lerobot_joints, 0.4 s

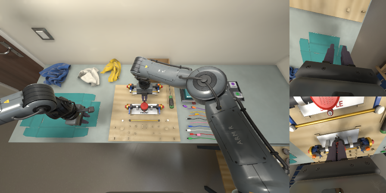R joints 91 -6 -123 56 -70 34 -26, 501 1 107, -28 0 -96, -1 -100 0, 8. L joints 110 68 -124 129 -74 -4 -122, 349 332 172, 0 0 -100, -100 1 0, 25. Torso joints 682. Base. Head 0 66. Camera 220 0 772, 41 0 -91, 0 -100 0
{"right_j1.pos": 91.3, "right_j2.pos": -6.5, "right_j3.pos": -123.1, "right_j4.pos": 55.9, "right_j5.pos": -69.6, "right_j6.pos": 33.9, "right_j7.pos": -26.3, "right_grip.pos": 8, "left_j1.pos": 109.8, "left_j2.pos": 68.1, "left_j3.pos": -123.6, "left_j4.pos": 129.1, "left_j5.pos": -73.7, "left_j6.pos": -4.0, "left_j7.pos": -122.2, "left_grip.pos": 26, "t1.pos": 682.4, "forward.pos": 0.0, "left.pos": 0.0, "turn_left.pos": 0.0, "pan.pos": -0.1, "tilt.pos": 66.0}

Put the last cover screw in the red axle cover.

{"right_j1.pos": 91.6, "right_j2.pos": -6.6, "right_j3.pos": -123.5, "right_j4.pos": 55.9, "right_j5.pos": -69.3, "right_j6.pos": 34.4, "right_j7.pos": -26.2, "right_grip.pos": 0, "left_j1.pos": 110.2, "left_j2.pos": 68.4, "left_j3.pos": -123.4, "left_j4.pos": 129.4, "left_j5.pos": -74.1, "left_j6.pos": -3.5, "left_j7.pos": -122.1, "left_grip.pos": 26, "t1.pos": 679.1, "forward.pos": 0.1, "left.pos": -0.1, "turn_left.pos": 0.0, "pan.pos": -0.2, "tilt.pos": 66.0}
